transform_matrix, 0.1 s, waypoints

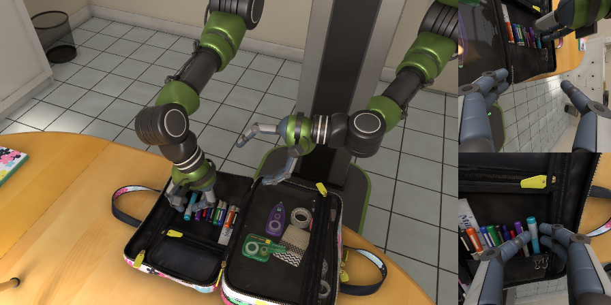R 585 -200 43, 3 -16 -99, 14 -98 17, 12, tips 0 -13 144, 12 16 146, -12 16 146. L 459 -92 111, 34 -67 -66, -17 -73 66, 85, tips 0 52 146, 12 -50 147, -12 -50 147. Camera 991 77 715, -63 -28 -72, -40 92 0
right matrix: 0.989 0.144 0.027 0.585 0.147 -0.975 -0.165 -0.200 0.003 0.167 -0.986 0.043; gripper: 0.012; thumb: 0.000 -0.013 0.144; index: 0.012 0.016 0.146; middle: -0.012 0.016 0.146
left matrix: 0.926 -0.167 0.337 0.459 0.112 -0.732 -0.672 -0.092 0.359 0.660 -0.660 0.111; gripper: 0.085; thumb: 0.000 0.052 0.146; index: 0.012 -0.050 0.147; middle: -0.012 -0.050 0.147

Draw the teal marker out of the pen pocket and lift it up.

right matrix: 0.989 0.147 0.012 0.584 0.147 -0.987 -0.067 -0.200 0.002 0.068 -0.998 0.038; gripper: 0.017; thumb: 0.000 -0.018 0.145; middle: -0.012 0.016 0.147
left matrix: 0.924 -0.173 0.340 0.460 0.108 -0.737 -0.668 -0.091 0.366 0.654 -0.662 0.111; gripper: 0.084; thumb: 0.000 0.051 0.145; middle: -0.012 -0.050 0.146
